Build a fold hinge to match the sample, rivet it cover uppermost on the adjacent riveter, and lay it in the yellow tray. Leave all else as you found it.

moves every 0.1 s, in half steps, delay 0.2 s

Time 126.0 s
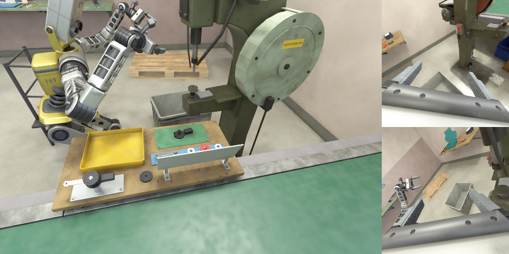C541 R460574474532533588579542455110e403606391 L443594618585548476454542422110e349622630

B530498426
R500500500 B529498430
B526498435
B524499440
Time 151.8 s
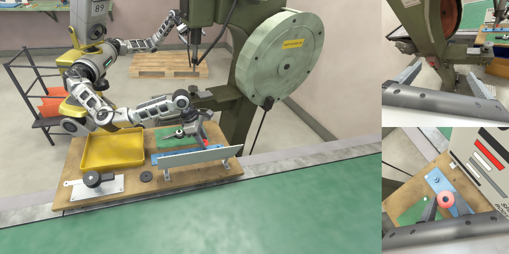C541 R516645398545589491481499402040e424621400 L509594562565548441424542451110e431622615

R425504564501476503500
R429504561501476503500
R434504557502478501500
R450504544502484501500
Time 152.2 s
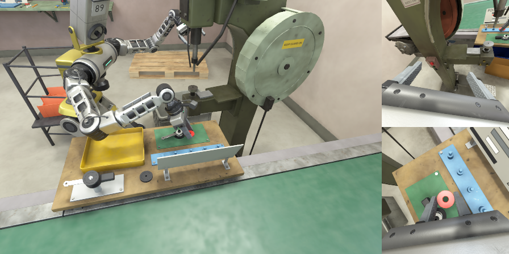C541 R501646411546589498498499400040e414624391 L509594562565548441424542451110e431622615

R467504531502488501500
R484504515
R496506505
R500504500
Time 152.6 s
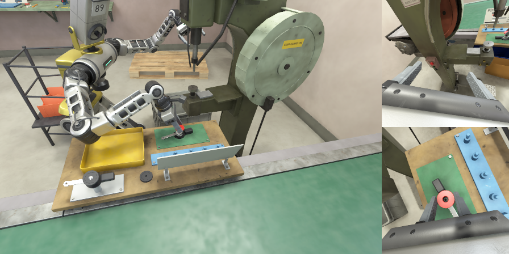C541 R491647420546589504509500400040e406625387 L509594562565548441424542451110e431622615

hold
R500502500
hold
hold
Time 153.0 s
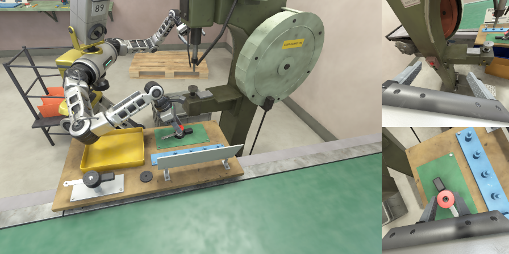C541 R491647420546589504509500400040e406625387 L509594562565548441424542451110e431622615

hold
R501506498497500501500
R501512498
R500514500
R500514500
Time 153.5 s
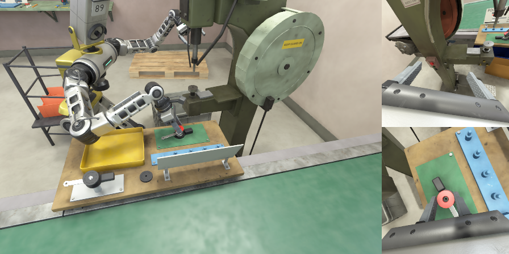C541 R491648420545589503509499400040e406626387 L509594562565548441424542451110e431622615

R500510500
R500504500500500500524
R500502500
hold
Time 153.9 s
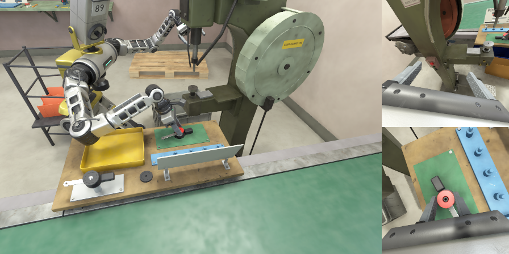C541 R491651420545589503509499400040e406626387 L509594562565548441424542451110e431622615

hold
hold
hold
R496480492502504501500
R493462478502508501500
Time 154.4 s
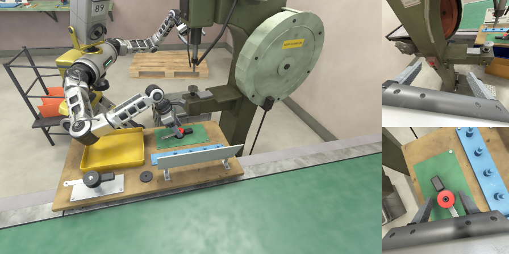C541 R491651420545589503509499400064e406626387 L509594562565548441424542451110e431622615

R482468444502518501500
R470486414501528503500
R464494400502532505500
R463494397502534505500
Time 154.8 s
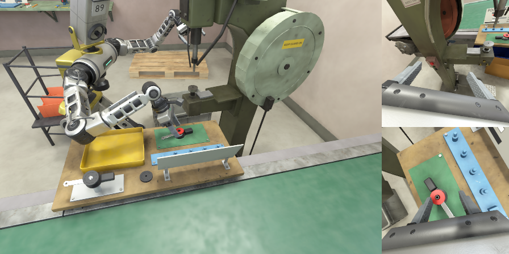C541 R488645411545589500499500400064e404624386 L509594563565548441424542451110e431622615

R462496395501534504500
R461496396501534504500
R459498398501534504500
R453502402501534504500
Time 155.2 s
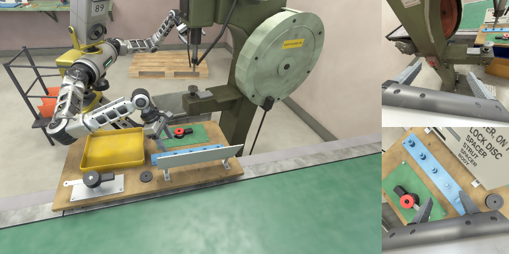C541 R480644388540591490473501404064e392620381 L509594562565548441424542451110e431622615

R442510415501534504500
R435520432501532504500
R445520452501526504500
R461516473501518504500
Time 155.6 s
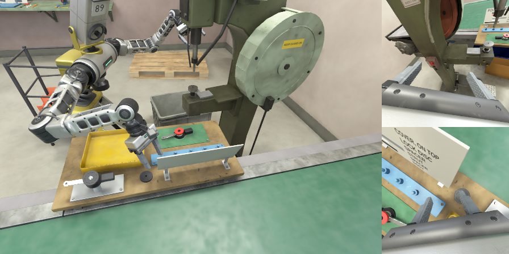C541 R468645368534592481449501414064e382615378 L509594562565548441424542451110e431622615

R479510488
hold
R498500499
hold
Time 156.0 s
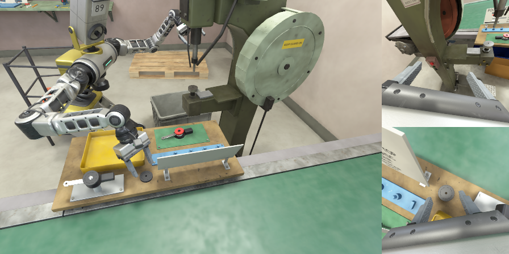C541 R461648363529593478440500420064e374611378 L509594562565548441424542451110e431622615

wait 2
R506518496
R509534493
R509540493
R509532493
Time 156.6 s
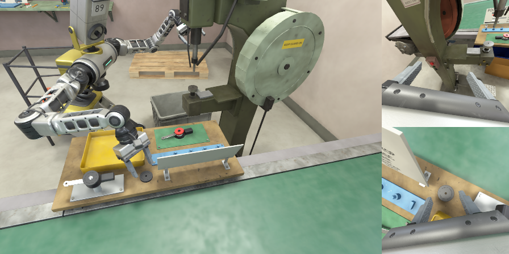C541 R461650363529593478440500420064e374611378 L509594562565548441424542451110e431622615

R506518496
R501508498
R500502500
hold
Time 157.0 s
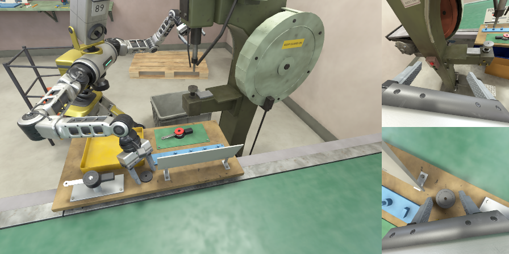C541 R463656361529593478440500420064e375612378 L509594562565548441424542451110e431622615

R500500500500500500472
hold
hold
hold
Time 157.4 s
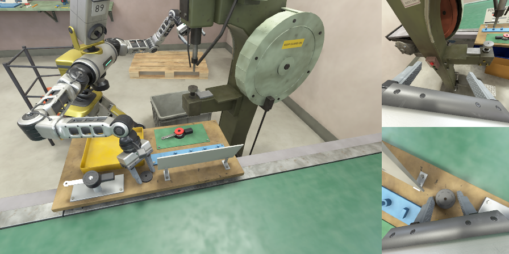C541 R463657361529593478440500420046e375612378 L509594562565548441424542451110e431622615

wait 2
R500478500
R501454503500496500500
R501434509500486500500
R502424518500474500500
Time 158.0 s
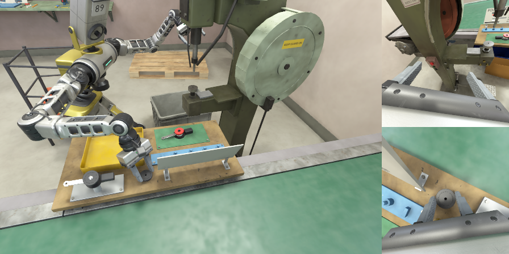C541 R463653361529593478441500420046e375612378 L509594562565548441424542451110e431622615

R512440538500468500500
R522470563500466500500
R532492582500466500500
R537504590500468500500
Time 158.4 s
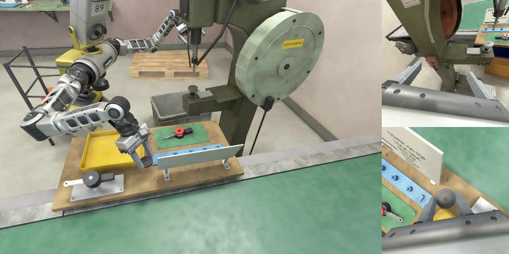C541 R464640368533593485458500409046e377612378 L509594562565548441424542451110e431622615

R539508593500468500500e542518507
R539508593500468500500
R539508593503468499500
R537510592502468501500
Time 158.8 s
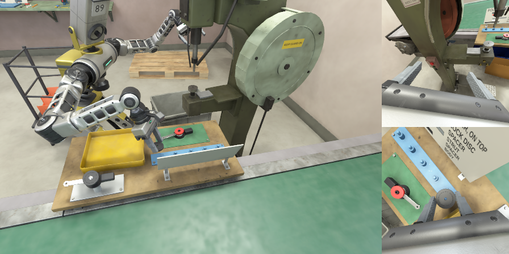C541 R472641387536593493482499402046e386616379 L509594562565548441424542451110e431622615

R534508589500468500500
R532506582500472500500
R524504562500478500500
R517504542501486498500
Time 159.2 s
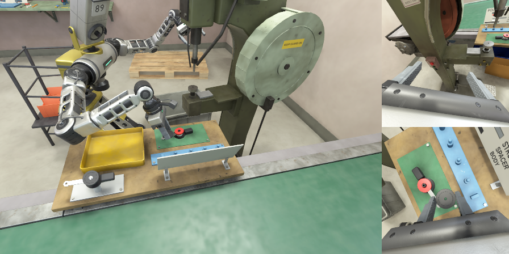C541 R480643407536593502506500400046e397621383 L509594562565548441424542451110e431622615

R508506520501492498500
R502506505
R500506500
hold
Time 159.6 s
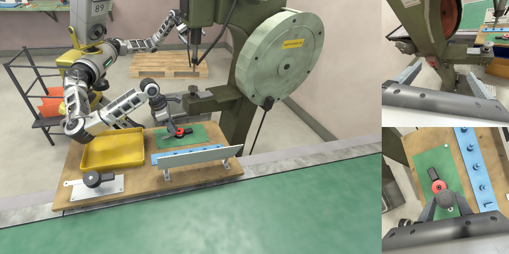C541 R483644415537593506515500401046e404623385 L509594562565548441424542451110e431622615

hold
hold
R515504512
R530510522499502502500
R534512523
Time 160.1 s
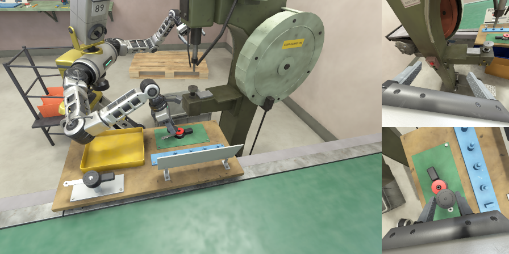C541 R483644415537593506515500401046e403623385 L509594562565548441424542451110e431622615

R527512518500500500500
R516514510
R505516504
R502516501
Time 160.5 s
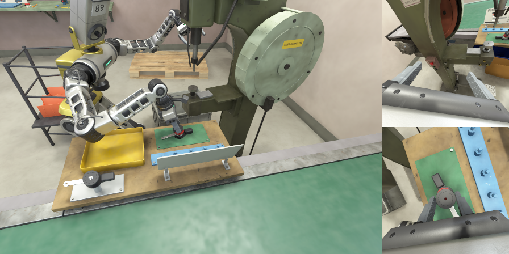C541 R490647419536593505515500401046e410625389 L509594562565548441424542451110e431622615

R500514500
R500514500
R498520499
R498524499
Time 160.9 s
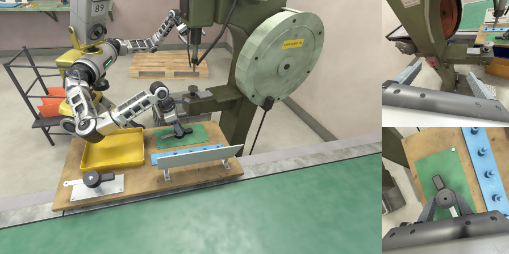C541 R491649420536593505515500401046e410626390 L509594562565548441424542451110e431622615

R498528499
R500530500
hold
hold
